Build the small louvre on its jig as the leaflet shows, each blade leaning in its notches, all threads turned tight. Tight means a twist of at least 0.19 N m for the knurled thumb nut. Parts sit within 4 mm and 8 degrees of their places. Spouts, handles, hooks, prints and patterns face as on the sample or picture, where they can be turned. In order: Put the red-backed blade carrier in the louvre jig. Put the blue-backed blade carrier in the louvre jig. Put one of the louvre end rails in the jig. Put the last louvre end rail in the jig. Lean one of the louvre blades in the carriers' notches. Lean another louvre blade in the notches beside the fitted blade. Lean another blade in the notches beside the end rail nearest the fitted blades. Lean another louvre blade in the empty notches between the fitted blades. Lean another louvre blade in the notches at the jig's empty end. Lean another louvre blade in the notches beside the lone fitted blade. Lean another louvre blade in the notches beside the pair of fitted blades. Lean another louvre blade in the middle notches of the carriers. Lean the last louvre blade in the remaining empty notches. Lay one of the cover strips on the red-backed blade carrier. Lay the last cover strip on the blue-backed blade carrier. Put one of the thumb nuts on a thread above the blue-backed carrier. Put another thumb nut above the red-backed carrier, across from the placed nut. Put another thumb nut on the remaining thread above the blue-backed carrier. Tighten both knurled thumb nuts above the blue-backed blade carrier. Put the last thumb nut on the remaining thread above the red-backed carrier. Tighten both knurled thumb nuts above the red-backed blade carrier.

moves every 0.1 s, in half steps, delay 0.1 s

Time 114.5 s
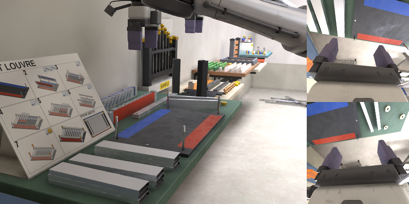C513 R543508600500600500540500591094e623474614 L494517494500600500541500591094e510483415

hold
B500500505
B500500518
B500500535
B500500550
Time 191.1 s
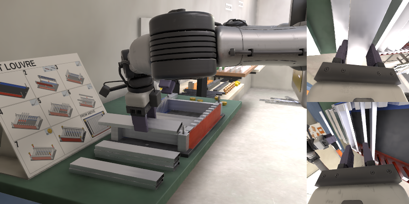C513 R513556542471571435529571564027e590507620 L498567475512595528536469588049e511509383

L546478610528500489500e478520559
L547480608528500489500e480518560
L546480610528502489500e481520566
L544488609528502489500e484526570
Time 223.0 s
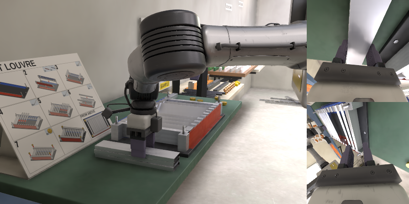C513 R547556618471571436529571565026e639511629 L495585465500600500539500592049e508509390

L502466504e501476498
L508440521507500497500e500466504
L518424544510500495500
L529428569516500493500
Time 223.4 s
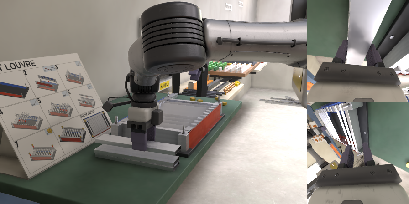C513 R547556618471571436529571565026e639511629 L496578467501600502538498592049e509505390

L538448588520502491500
L542462600522502490500
L543472603522500490500e484500561
L543482606521500492500
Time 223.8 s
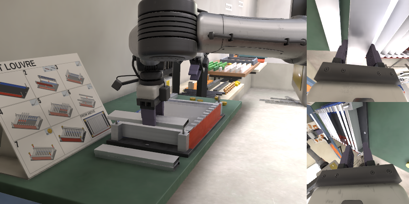C513 R547556618471571436529571565026e638510629 L503566484507599515539484591049e506503398

L543486606521500492500
L545490607522500490500
L543496606522500490500e491520569
L543496606521500492500e494522576
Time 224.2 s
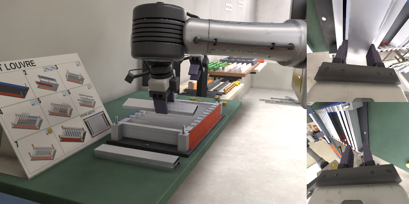C513 R547556618471571436529571565026e639511629 L513563506513595530537468587049e503505412

L543496606521500492500e497524575
L543498606522502490500e502528578
L545498604524502491500e506530576
L545496604523500493500e509530573
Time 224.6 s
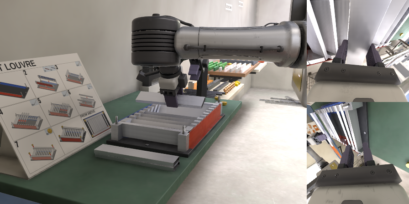C513 R547556618471571436529571565026e639511629 L522562529520588543535452581049e502510429

L543496606521500492500e513530578
L542500608521500492500e518534579
L543502606521500492500e522536579
L540510597520500494500e525534574
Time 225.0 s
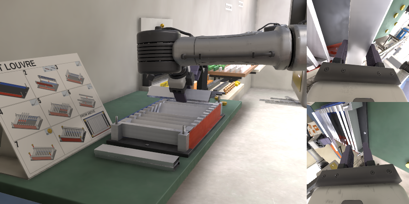C513 R547557618471571436529571565026e639511629 L531562551525579556532438572049e505517446

L534524583515500495500
L521530555509500496500
L509530527
L500520507
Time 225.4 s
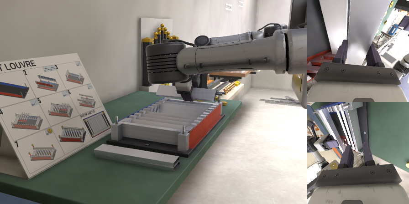C513 R547556619471571436529571565026e639511629 L539565569529571564529430565049e510524459

hold
hold
L498500499
hold
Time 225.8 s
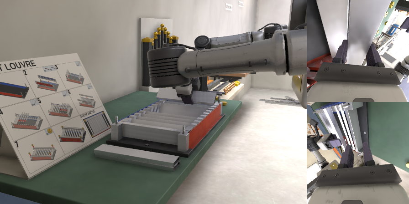C513 R547556618471571436529571565026e639511629 L539568570529571565529429565049e511526460

hold
L498500499
L498500499
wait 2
L499506495
L496512488
